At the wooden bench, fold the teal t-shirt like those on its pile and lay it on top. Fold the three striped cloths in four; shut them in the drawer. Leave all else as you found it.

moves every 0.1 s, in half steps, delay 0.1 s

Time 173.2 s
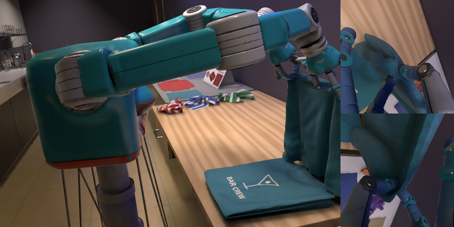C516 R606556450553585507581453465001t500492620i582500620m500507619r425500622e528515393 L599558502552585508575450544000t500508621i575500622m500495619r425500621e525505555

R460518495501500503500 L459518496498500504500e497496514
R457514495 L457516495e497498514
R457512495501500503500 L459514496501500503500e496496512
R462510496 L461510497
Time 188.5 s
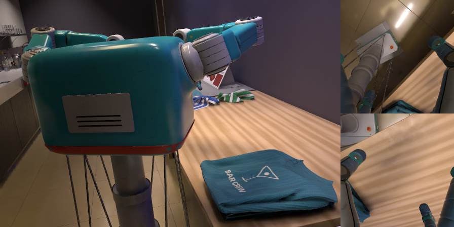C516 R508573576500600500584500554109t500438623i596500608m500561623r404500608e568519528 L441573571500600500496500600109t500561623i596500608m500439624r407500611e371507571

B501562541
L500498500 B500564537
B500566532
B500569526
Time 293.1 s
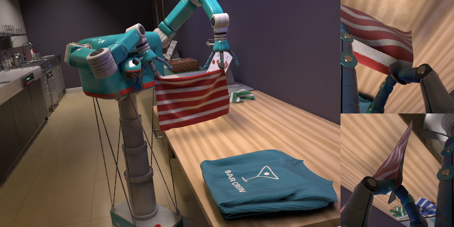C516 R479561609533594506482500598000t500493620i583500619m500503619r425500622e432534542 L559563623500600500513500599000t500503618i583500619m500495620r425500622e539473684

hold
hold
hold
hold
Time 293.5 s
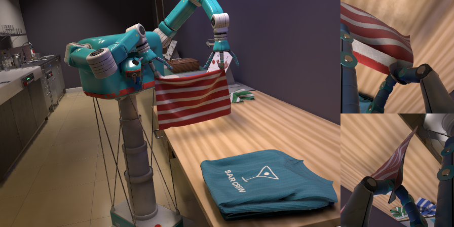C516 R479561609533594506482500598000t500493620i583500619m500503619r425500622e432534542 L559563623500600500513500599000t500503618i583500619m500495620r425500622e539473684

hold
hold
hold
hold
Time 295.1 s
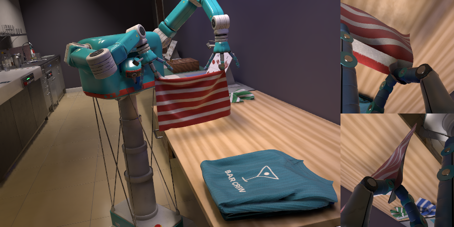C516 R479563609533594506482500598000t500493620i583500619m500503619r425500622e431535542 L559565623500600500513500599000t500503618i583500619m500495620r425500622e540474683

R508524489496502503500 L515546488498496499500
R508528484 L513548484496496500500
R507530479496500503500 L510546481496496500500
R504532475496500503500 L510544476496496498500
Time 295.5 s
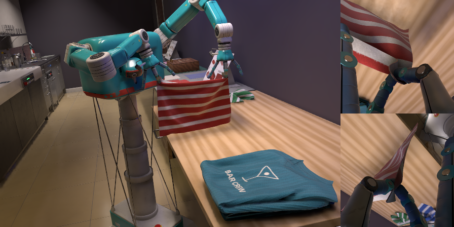C516 R481568606532595504483502598000t500493620i583500619m500503619r425500622e430538542 L562575620500600498510502599000t500503618i583500619m500495620r425500622e543480678

R504532471496500500500 L509542471495496497500
R503532463494500499500 L507538465492498498500
R504530459492502498500 L506532463492500498500
R505530457494502499500 L507528461492500498500
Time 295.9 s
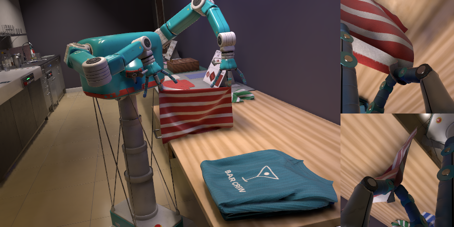C516 R483576599531595500482505598000t500493620i583500619m500503619r425500622e426541540 L564585614501600494508506600000t500503618i583500619m500495620r425500622e545487672

R505528457494500499500 L506526458494500499500
R505526455493500501500 L507526456494500499500
R505526455494502499500 L509526457492500498500
R505526455494502499500 L508524459492500498500
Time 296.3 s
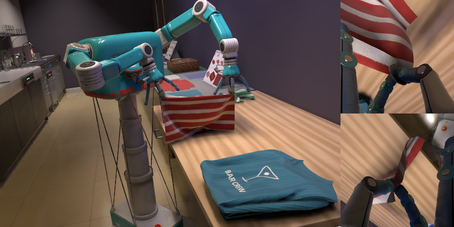C516 R484582590532595496483510598000t500493620i583500619m500503619r425500622e419544537 L566591605502600490508510599000t500503618i583500619m500495620r425500622e545496665

R505528457492502498500 L506526458492500498500
R505528455489502499500 L506526458490498497500
R505528455491502500500 L508526459490498497500
R505526457491502500500 L508526459490500497500
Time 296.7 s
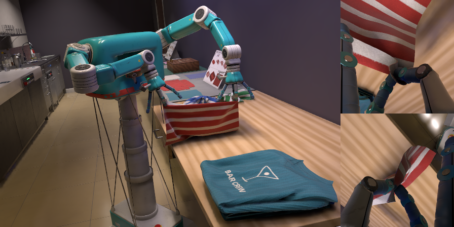C516 R487590578533594490485516597000t500493620i583500619m500503619r425500622e414546536 L568598594503599484508516598000t500503618i583500619m500495620r425500622e545504660

R505526457490500497500 L508528459490500497500
R505528460492500498500t500522482m500473473 L508526459489500499500
R505526455491502500500 L506524458489500499500
R506524454489502499500 L506524458488500496500
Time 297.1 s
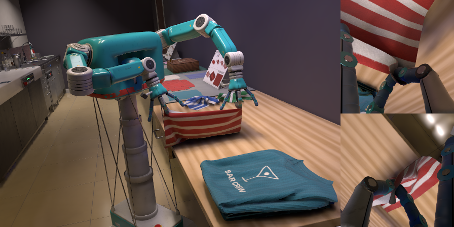C516 R488596568534593483486523596000t500494620i583500619m500502618r425500622e411547535 L570605585504597477509523597000t500503618i583500619m500495620r425500622e544514655

R506524454489502499500 L506522458488500496500
R505522455489502499500 L507520456486500497500
R506522454489502499500 L507520456483500498500
R505522460488502498500 L508520463483500498500
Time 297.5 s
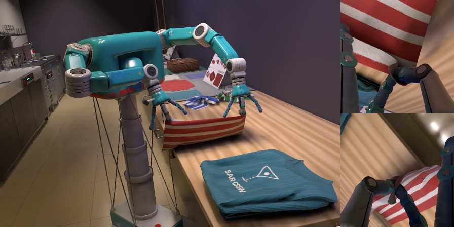C516 R490602558534591476487530595000t500494620i583500619m500502618r425500622e409549534 L571610575506595468509531595000t500503618i583500619m500495620r425500622e542526651

R499514493486502497500 L503516490484500496500
R493508530485502499500 L496512520487500495500
R491502552485502499500 L495504540488498496500
R490500558488502498500 L493504544491498500500
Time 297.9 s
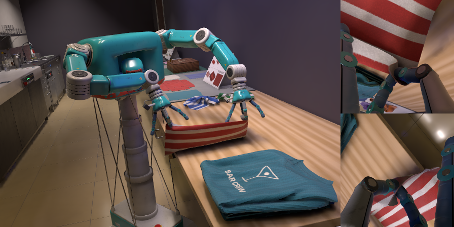C516 R491606554535588468489538592000t500494620i583500619m500502618r425500622e410551535 L572614571508591459510540591000t500503618i583500619m500495620r425500622e543529652

R489506555490502497500 L492506541491500500500
R490512553489502499500 L493510539492500498500
R490514549491502500500 L493512535492500498500
R491516543493502501500 L496512529492500498500
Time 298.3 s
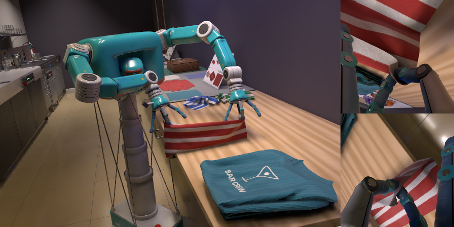C516 R489608567535584459491547588000t500494620i583500619m500502618r425500622e416556539 L570617581509587452510547588000t500503618i583500619m500495620r425500622e547521658

R492514532494500499500 L496508520
R495508522 L497504514497500501500
R496502512
L500500504498500499500
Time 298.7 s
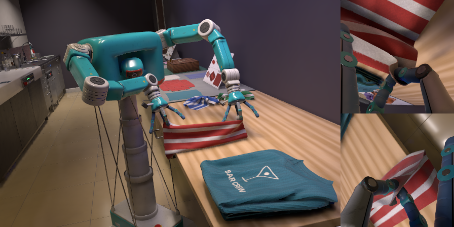C516 R487611574536582455492551586000t500494620i583500619m500502618r425500622e421560543 L570619585509585448511551586000t500503618i583500619m500495620r425500622e549520660

hold
hold
hold
hold
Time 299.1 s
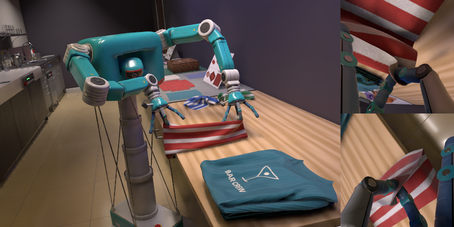C516 R487611574536582455492551586000t500494620i583500619m500502618r425500622e421560543 L570619585510585448511551585000t500503618i583500619m500495620r425500622e549520661

hold
R495502504497500501500 L496498507500498500500
R495508509 L494502515499496502500
R493512514497498501500 L492506523496494503500
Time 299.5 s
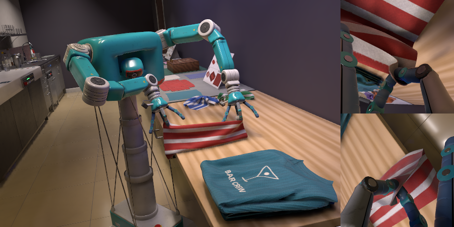C516 R487612574535582455492551585000t500494620i583500619m500502618r425500622e421560543 L569619586510585448510551585000t500503618i583500619m500495620r425500622e549519660

R492516516496496500500 L491510529496494503500
R491520518496496500500 L489512530496494503500
R491520518496496500500 L489514530495492504500
R489520517495496502500 L489514530494492503500e510504515
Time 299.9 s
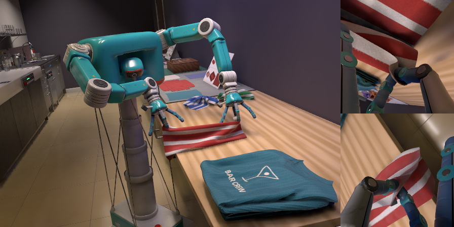C516 R486616577536581453490553584000t500494620i583500619m500502618r425500622e422563545 L567622591510584446506553584000t500503618i583500619m500495620r425500622e549518661

R490522515495496502500 L489516533495492502500e512508515
R490524515493496501500 L488516532496492503500e512510515
R490522515493498501500 L487516529495494504500
R488522514495498502500 L487516529495494504500
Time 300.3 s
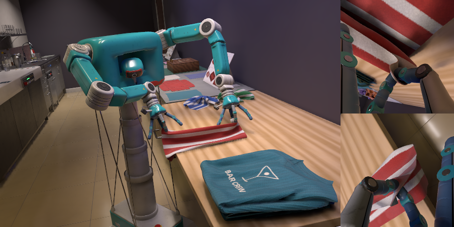C516 R484621580537579451487557581000t500494620i583500619m500502618r425500622e423566548 L565626598511582444500556583000t500503618i583500619m500495620r425500622e552519664

R488520514495496502500 L487516529495494502500e517516527
R489522512493496501500 L485516528495492502500
R490526511493496501500 L486518527494492503500
R491530509495496502500 L491522520495492504500e517530527
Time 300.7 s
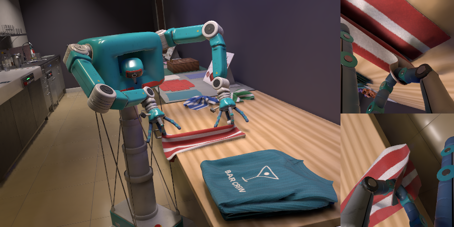C516 R482627583538577448484561578000t500494620i583500619m500502618r425500622e424570550 L562630604512580442494559580000t500503618i583500619m500495620r425500622e555522669

R495530504495498502500 L494522511495494504500
R498530499 L498520504496494503500
R500526496 L501518498498496504500
R498518495 L500514496
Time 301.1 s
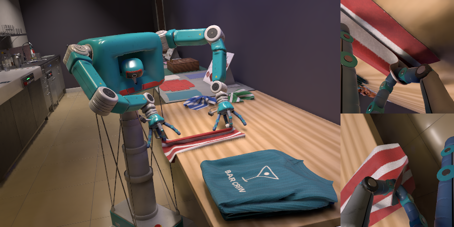C516 R481634584538575446483563575000t500494620i583500619m500502618r425500622e424573553 L561635607513579440489562578000t500503618i583500619m500495620r425500622e557529674

R499512497 L501508498499498502500
L500502500500498500500
hold
R498496499
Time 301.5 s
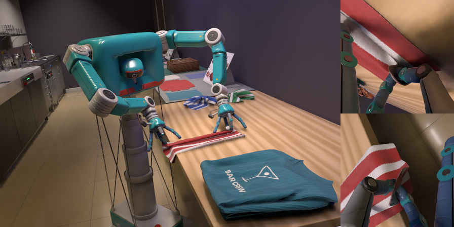C516 R481637583538575446483563576000t500494620i583500619m500502618r425500622e424575553 L561638606513579440486562578000t500503618i583500619m500495620r425500622e557532674

hold
hold
hold
hold
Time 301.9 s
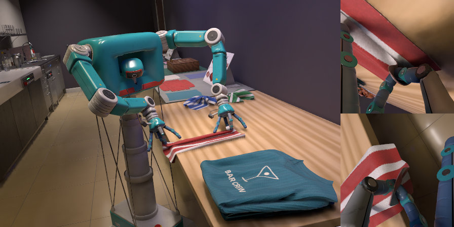C516 R481637583538575446483563576000t500494620i583500619m500502618r425500622e424574553 L561638606513579440487562578000t500503618i583500619m500495620r425500622e557532673

hold
hold
hold
hold
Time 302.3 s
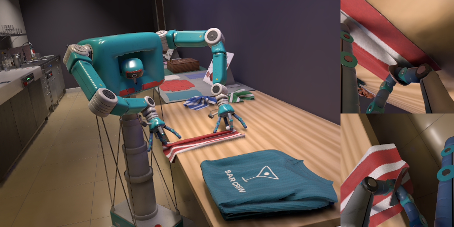C516 R481637583538575446483563576000t500494620i583500619m500502618r425500622e424574553 L561638606513579440487562578000t500503618i583500619m500495620r425500622e557532673

hold
hold
hold
R497498505 L499498506
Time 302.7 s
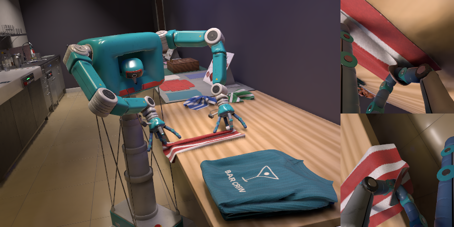C516 R481637582538575446483563576000t500494620i583500619m500502618r425500622e424574553 L561638606513579440487562578000t500503618i583500619m500495620r425500622e557532673

R496498507 L497498510
R496498512 L494496515
R495498513 L492496519
R494498515 L492496519
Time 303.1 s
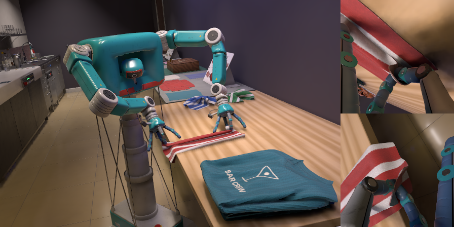C516 R481637583538575446483563576000t500494620i583500619m500502618r425500622e424575554 L561638607513579440487562578000t500503618i583500619m500495620r425500622e558531675

R494498515 L494498520
R496498512 L496498516
R496498507 L496498512e507508517
hold
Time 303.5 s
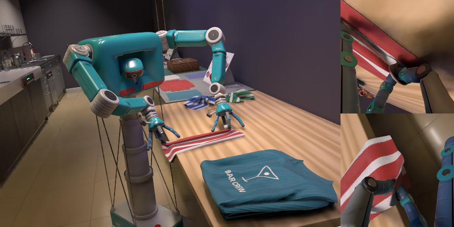C516 R480637587538575446482563576000t500494620i583500619m500502618r425500622e425576555 L560638611513579440487562578000t500503618i583500619m500495620r425500622e559531677

hold
hold
hold
hold
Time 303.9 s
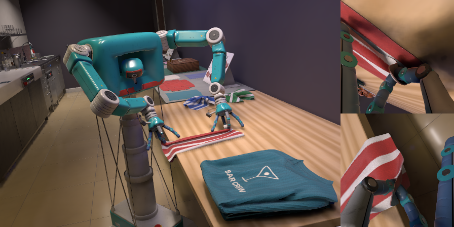C516 R480637587538575446483563576000t500494620i583500619m500502618r425500622e425576555 L559638612513579440487562578000t500503618i583500619m500495620r425500622e559532679

hold
hold
R499492502 L500492500
R499486502 L501486498
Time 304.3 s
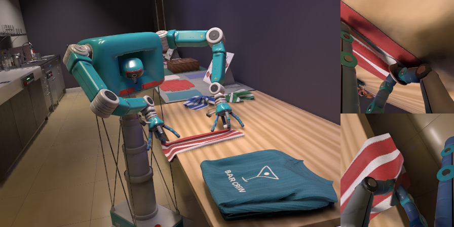C516 R480637587538575446483563576000t500494620i583500619m500502618r425500622e425576555 L559638612513579440487562578000t500503618i583500619m500495620r425500622e559532679

R497478501 L504478497
R498474499 L504474497
R498472499 L502472496
R497472501 L504474497
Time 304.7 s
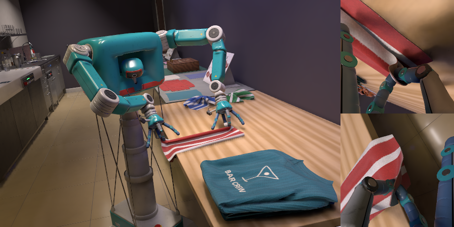C516 R480634587538575446483563576000t500494620i583500619m500502618r425500622e425575554 L560634611513579440487562578000t500503618i583500619m500495620r425500622e560528679

R497478501 L504478497
R497486501 L503486499
hold
hold
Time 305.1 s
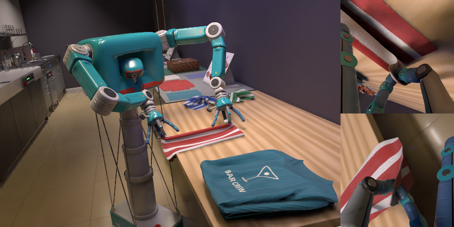C516 R480629587538575446483563576000t500494620i583500619m500502618r425500622e425573553 L560630610513579440487562578000t500503618i583500619m500495620r425500622e559525679

L499496502
hold
hold
hold
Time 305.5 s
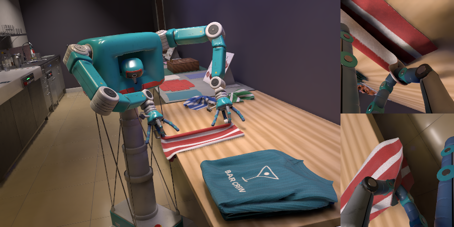C516 R480629587538575446483563576000t500494620i583500619m500502618r425500622e425573553 L560630610513579440487562578000t500503618i583500619m500495620r425500622e559525679

hold
hold
hold
hold
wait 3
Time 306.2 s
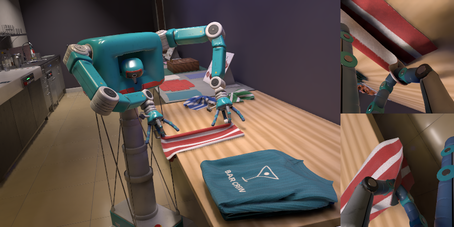C516 R480629587538575446483563576000t500494620i583500619m500502618r425500622e425573553 L560630610513579440487562578000t500503618i583500619m500495620r425500622e559525679

hold
hold
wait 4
R499502502 L500502504
R499508502 L498506508
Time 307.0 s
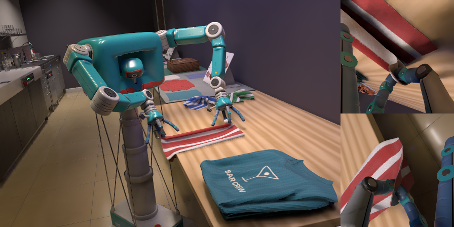C516 R480629587538575446483563576000t500494620i583500619m500502618r425500622e425573553 L560630610513579440487562578000t500503618i583500619m500495620r425500622e559525679

R500514504 L496510512
R499518506 L494514515
R498514504 L495512513
R498508504 L496508507
